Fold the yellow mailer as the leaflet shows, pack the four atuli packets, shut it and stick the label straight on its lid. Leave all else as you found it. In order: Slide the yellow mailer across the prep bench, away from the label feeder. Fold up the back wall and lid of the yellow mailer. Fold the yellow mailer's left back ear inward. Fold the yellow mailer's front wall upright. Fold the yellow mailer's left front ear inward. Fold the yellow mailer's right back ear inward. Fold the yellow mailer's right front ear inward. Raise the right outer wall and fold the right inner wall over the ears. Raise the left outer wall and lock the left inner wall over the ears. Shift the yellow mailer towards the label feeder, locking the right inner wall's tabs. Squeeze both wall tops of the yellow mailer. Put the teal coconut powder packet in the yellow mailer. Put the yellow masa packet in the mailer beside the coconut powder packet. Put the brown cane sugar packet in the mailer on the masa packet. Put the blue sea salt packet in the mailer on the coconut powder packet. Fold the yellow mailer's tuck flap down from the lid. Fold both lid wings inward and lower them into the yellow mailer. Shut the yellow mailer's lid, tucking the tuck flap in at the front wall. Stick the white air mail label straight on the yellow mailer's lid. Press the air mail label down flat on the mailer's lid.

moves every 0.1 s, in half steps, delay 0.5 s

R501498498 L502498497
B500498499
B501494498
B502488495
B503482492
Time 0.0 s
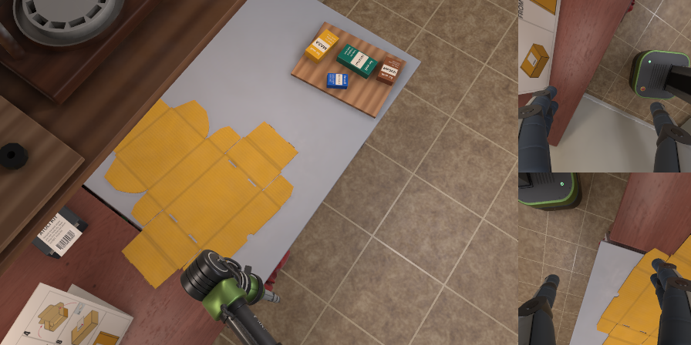C571 R492778265500600500402500522126t500425646i512574647m488574647e530702205 L431756165500600500598500478126t500575645i512426647m488426647e477676114

B503475490
B504470488
B505464485
B505459483
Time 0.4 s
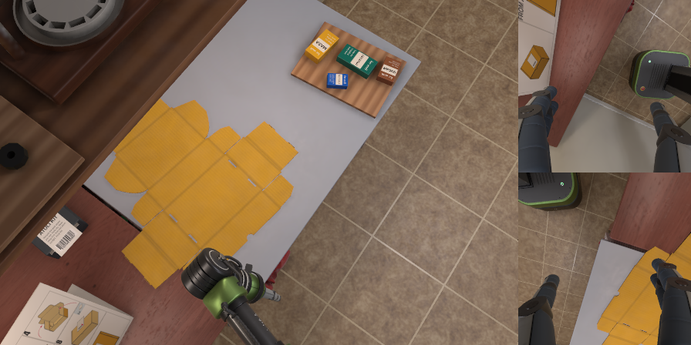C571 R493778268500600500403500523126t500425646i512574647m488574647e531702208 L432756168500600500597500478126t500575645i512426647m488426647e477676117

B506455481
B506451480
B507447478
B507444477
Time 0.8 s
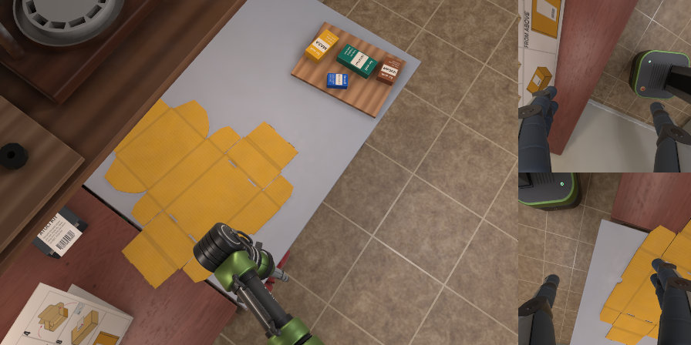C571 R500778283500600500403500526126t500425646i512574647m488574647e535702221 L435756185500600500597500474126t500575645i512426647m488426647e479676133

B507441475
B507439475
B507437474
B508437474
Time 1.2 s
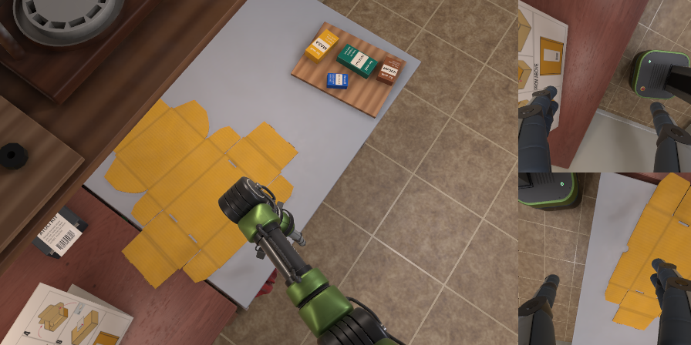C571 R514778311500600500405500533126t500425646i512574647m488574647e544702244 L442756218500600500595500467126t500575645i512426647m488426647e482676159

B508436473
B508437474
B507438474
B507439475
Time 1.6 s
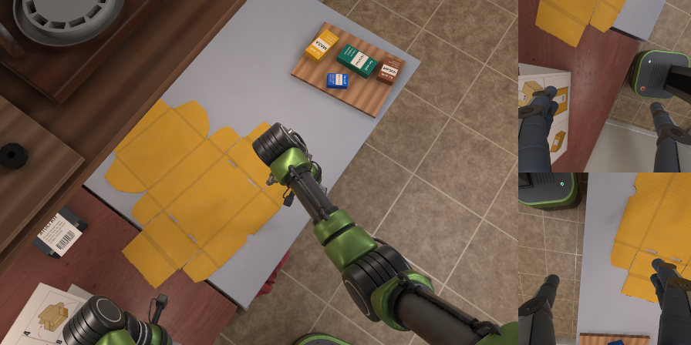C571 R530778337500600500408500539126t500425646i512574647m488574647e557702271 L452756249500600500592500461126t500575645i512426647m488426647e488676191

B507441475
B507444477
B507447478
B506451480
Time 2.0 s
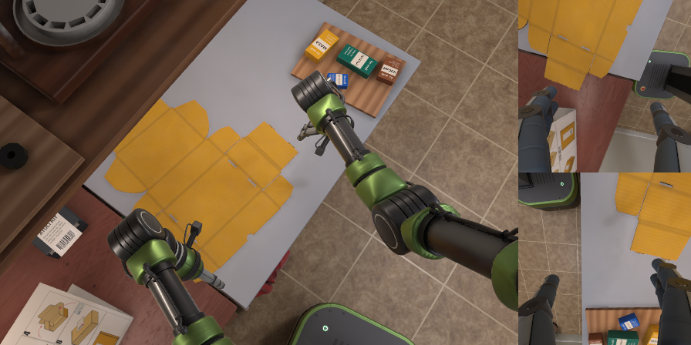C571 R550778366500600500411500546126t500425646i512574647m488574647e572702298 L466756284500600500589500454126t500575645i512426647m488426647e498676223

B506455481
B505460483
B505465485
B504471488
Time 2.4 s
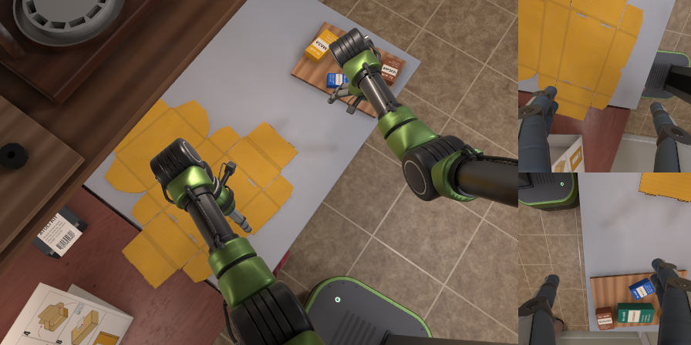C571 R571778390500600500415500552126t500425646i512574647m488574647e587702321 L481756315500600500585500448126t500575645i512426647m488426647e508676252

B503476490
R499496494 B502482492
B502488495
B501494498
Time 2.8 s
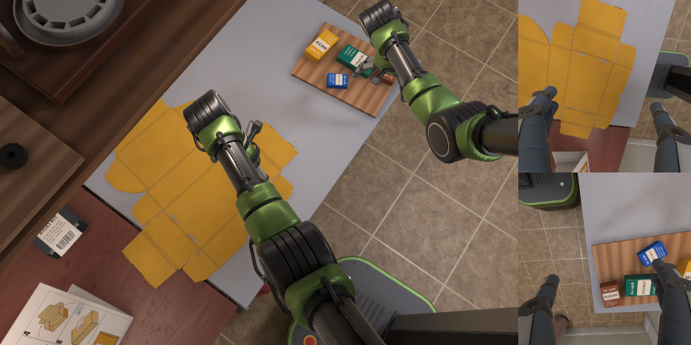C571 R587778407500600500417500556126t500425646i512574647m488574647e600702337 L493756337500600500583500444126t500575645i512426647m488426647e517676272

hold
hold
hold
hold
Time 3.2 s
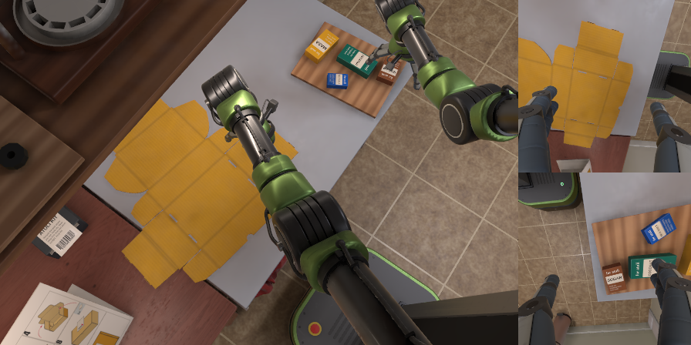C571 R594778415500600500419500558126t500425646i512574647m488574647e606702344 L499756347500600500581500442126t500575645i512426647m488426647e521676281

hold
hold
hold
hold
